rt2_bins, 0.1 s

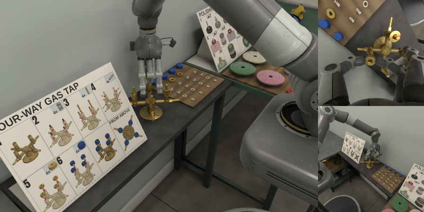R 629 -61 132, -1 1 -100, -70 71 1, 24, tips 0 -27 157, 30 95 176, 0 21 160, -30 100 174. Base. Camera 8 666 727, 49 -62 -61, -79 -62 0

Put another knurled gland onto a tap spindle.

0 127 128 127 128 128 128 240 128 128 128 128 128 128 128 128 128 128 128 128 128 128 128
